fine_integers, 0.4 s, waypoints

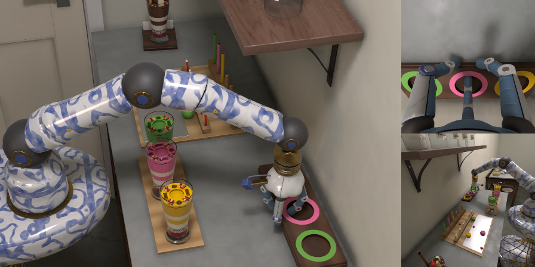R 618 -175 869, 0 0 -100, 50 87 0, 36, tips 0 -26 147, 23 13 146, -22 13 147. Base. Camera 205 -1151 2053, 16 73 -67, 98 -21 0
61787,-17549,86894,-8074,-30308,-52,3593,0,-2648,14702,2256,1297,14647,-2203,1261,14660,0,0,0

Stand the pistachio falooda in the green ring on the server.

61796,-17548,86767,-8074,-30305,-53,1916,0,-1689,14494,1347,831,14453,-1390,799,14397,-4,-3,0
